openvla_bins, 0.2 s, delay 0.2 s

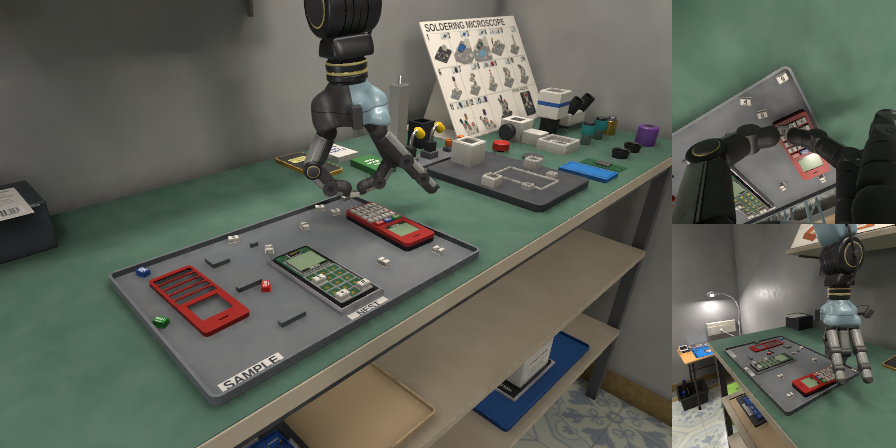R 31 -52 779, 8 89 46, 98 -14 11, 8, tips 0 -17 158, 30 119 162, 0 14 160, -30 117 164. Camera 345, 0 -90 -44

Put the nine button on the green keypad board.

127 144 94 128 105 119 8 128 128 128 128 128 128 128 128 128 128 128 128
